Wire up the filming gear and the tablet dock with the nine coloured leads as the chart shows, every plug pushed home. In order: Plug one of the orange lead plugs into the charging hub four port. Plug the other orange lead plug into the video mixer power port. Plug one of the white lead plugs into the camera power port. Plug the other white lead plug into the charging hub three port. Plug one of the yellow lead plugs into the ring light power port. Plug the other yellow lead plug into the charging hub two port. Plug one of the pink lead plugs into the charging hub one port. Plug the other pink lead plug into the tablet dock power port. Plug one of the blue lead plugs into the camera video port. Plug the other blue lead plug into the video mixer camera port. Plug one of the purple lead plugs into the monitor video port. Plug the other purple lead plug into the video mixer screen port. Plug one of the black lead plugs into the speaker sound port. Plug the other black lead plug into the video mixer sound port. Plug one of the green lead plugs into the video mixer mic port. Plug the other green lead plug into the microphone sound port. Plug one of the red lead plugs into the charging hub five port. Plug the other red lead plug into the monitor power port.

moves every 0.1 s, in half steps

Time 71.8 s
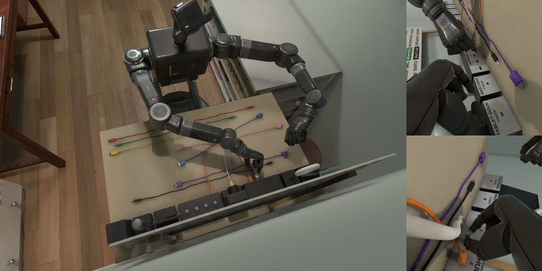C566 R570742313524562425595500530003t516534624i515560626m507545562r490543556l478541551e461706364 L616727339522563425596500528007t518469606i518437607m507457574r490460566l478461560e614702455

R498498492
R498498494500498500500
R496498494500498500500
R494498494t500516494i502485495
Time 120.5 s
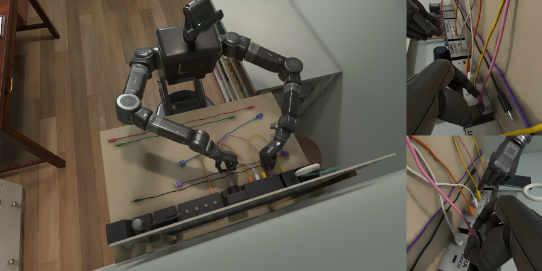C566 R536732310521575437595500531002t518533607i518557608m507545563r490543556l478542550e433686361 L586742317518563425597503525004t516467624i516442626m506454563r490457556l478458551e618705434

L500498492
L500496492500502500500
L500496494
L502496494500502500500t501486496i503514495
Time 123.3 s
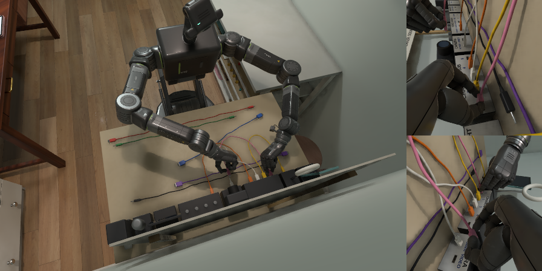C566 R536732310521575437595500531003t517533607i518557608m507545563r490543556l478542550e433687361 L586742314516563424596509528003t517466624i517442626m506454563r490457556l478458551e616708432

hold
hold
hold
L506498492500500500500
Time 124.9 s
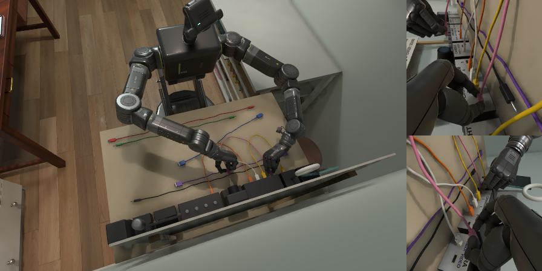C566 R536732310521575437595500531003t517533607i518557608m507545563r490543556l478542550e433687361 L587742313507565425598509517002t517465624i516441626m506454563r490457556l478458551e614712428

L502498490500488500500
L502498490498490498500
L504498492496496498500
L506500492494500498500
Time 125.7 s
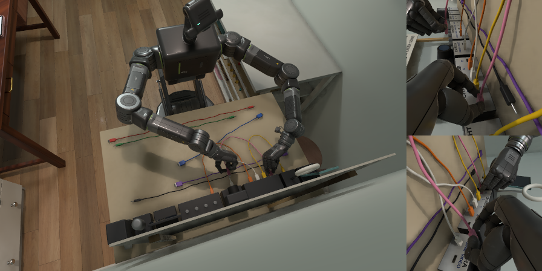C566 R536732310521575437595500531003t517533607i518557608m507545563r490543556l478542550e433687361 L587742313509564424598509519002t517465624i517441626m506454563r490457556l478458551e614711429

Lt501483494i503520492
L504498492t500497499i500504499
L504498496t500501500i500499500
L502500500t499502500i499499500
L498498506500500500500t499502500i499499499
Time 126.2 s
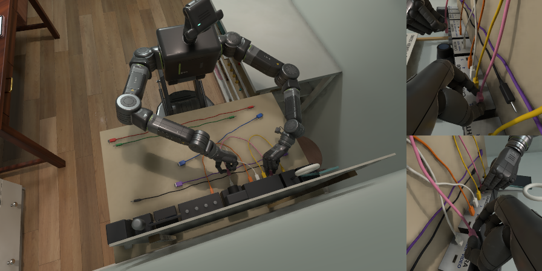C566 R536733310521575437595500531003t517533607i518557608m507545563r490543556l478542550e433687361 L587742313509564424598509520006t518467624i517438627m506454563r490457556l478458551e615711429

L496496510t499503500i499499499
L496494512t500504500i500497499
L495496514t500502500i500497500
L495494514t500499500i500498500
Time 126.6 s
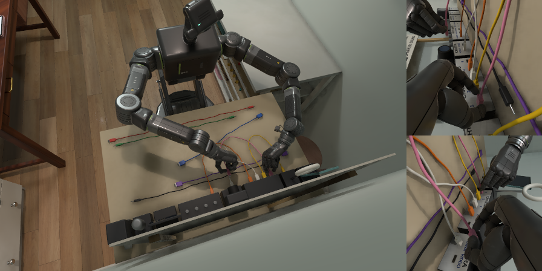C566 R536732310521575437595500531003t517533607i518557608m507545563r490543556l478542550e433686361 L587742315509564424598509520010t517470624i516436626m506454563r490457556l478458551e616711431

L493492514t499499500i499499500m500500503r500501502l500501501
R504498504500502502500 L493484514i499500500m500502507r500502506l501502505
R514496509500504502500 L497476514t498501501i499501500m500503506r500502504l500502504
R525492513498508500500 L505468520500502500500m500501506r500501507l501502504
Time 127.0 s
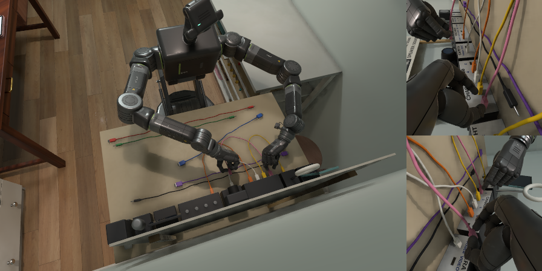C566 R538732311519575437596500529003t517533607i518557608m507545563r490543556l478542550e435685361 L587739318509564424598509520009t516470624i515435626m506457569r490459560l478460555e617710433

R541492518498512500500 L515462531500506498500m500499504l500501504
R555492522500516500500e564468511 L530460541500508496500m500499504r500501504
R565494525500518500500e575468515 L550460548498510494500r500500502l500499503
R565496523498518500500e579476517 L566464547498514494500m500500502r500500502l500500502
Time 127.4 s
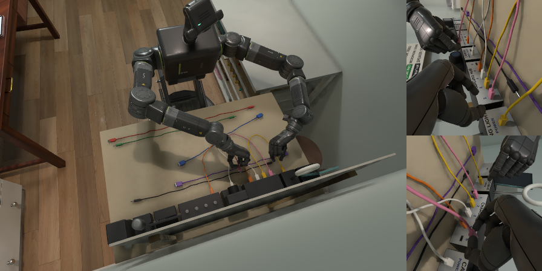C566 R550731315511575435598501518003t517533607i518557608m507545563r490543556l478542550e447679364 L595731327506563423599506513009t515470625i515436626m506456573r490460565l478461559e621708440

R563502519498518500500t500509496i502492495e579490517 L579466537500516494500
R557504514500516498500t500508496i502493495e573502515 L577470527500516492500m500500501
R548508510500514498500e561508514 L567474517500512492500
R536506507498510500500t500507497i501493496 L554478510500510494500
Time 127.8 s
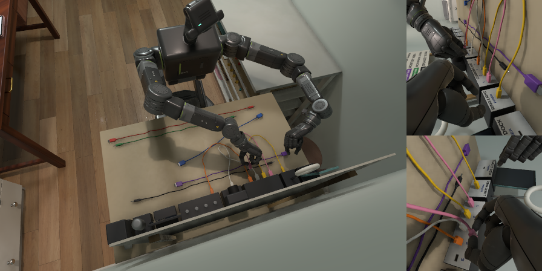C566 R562733317504575434600500507002t517534607i519557608m507545563r490543556l478542550e461678367 L611725332501563422600502503009t515470625i515436626m506456574r490460566l478461560e622706442

R522504505498506500500 L534482507
R512502502500504500500t500507497 L518490505500504498500
L506494502
hold
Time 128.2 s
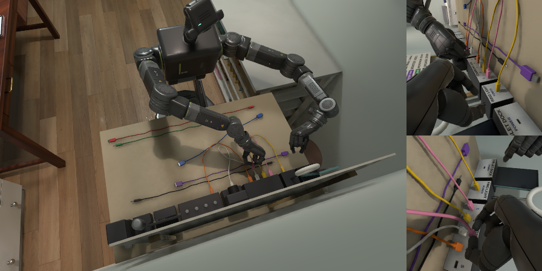C566 R565734317502575434600501504002t517534607i519557608m507545563r490543556l478542550e466679368 L615724332500563422600501500009t515470625i515436626m506456574r490460566l478461560e621705440

hold
hold
B503502508
B510507523
B517512541
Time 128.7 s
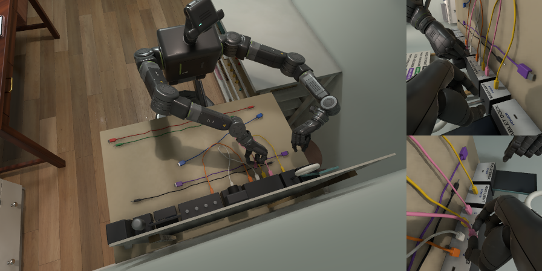C566 R570733319505575434600500507002t516534607i519557608m507545563r490543556l478542550e471679366 L619723335503563422600500503009t515470625i515436626m506456574r490460566l478461560e623705443

R506504502500500500500 B522517554
B525519562
R498496504 B525519561
B522516553
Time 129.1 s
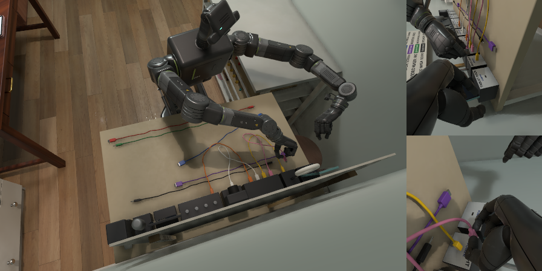C566 R608734328516575436597501524002t516534607i519557608m507545563r490543556l478542550e500679358 L654725352515563424598501520009t515470625i515436626m506456574r490460566l478461560e637705460

B516512539
B509507522
hold
hold
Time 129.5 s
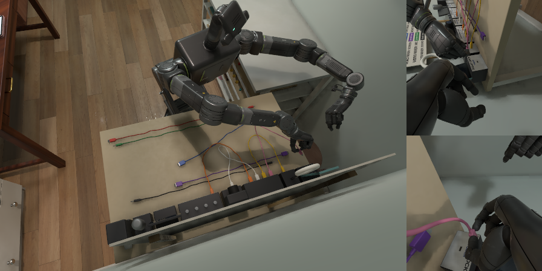C566 R623734335520575437595501531002t516534607i519557608m507545563r490543556l478542550e513678356 L667724362521563425596501528009t515470625i515436626m506456574r490460566l478461560e643705468

hold
hold
hold
hold
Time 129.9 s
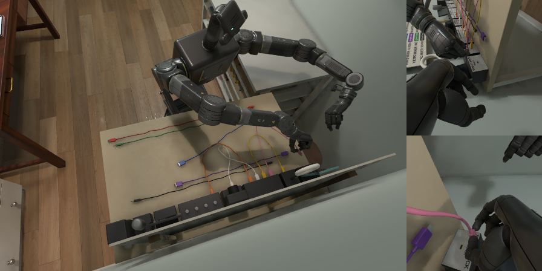C566 R622734334521575437595500531002t516534607i519557608m507545563r490543556l478542550e513679356 L666724362521563425596501528009t515470625i515436626m506456574r490460566l478461560e643705468

hold
hold
hold
hold
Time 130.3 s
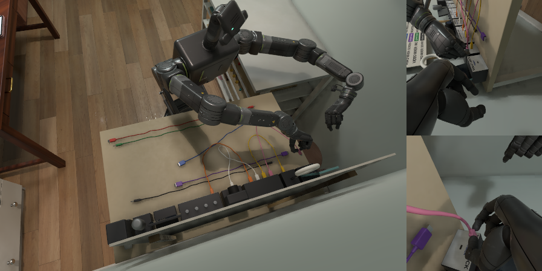C566 R622734334521575437595500531002t516534607i519557608m507545563r490543556l478542550e513678356 L666724362521563425596501528009t515470625i515436626m506456574r490460566l478461560e643705468

R498504498
R500510494502502500500e506524496
R501522486502504500500e508544490
R503530478502506500500e508550492
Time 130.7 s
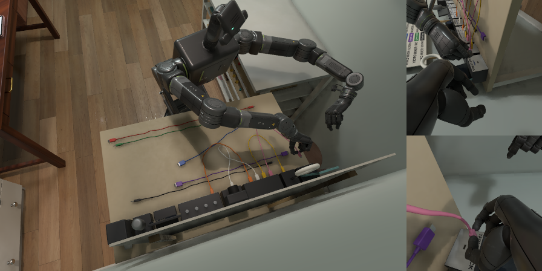C566 R623737332519575437596500530002t516534607i519557608m507545563r490543556l478542550e514683355 L666724362521563425596501528009t515470625i515436626m506456574r490460566l478461560e643705468

R503534474502506498500e512554492
R505530476502506498500e512554496
R503526478t502507497e510548498
R501514484502502500500e510534502
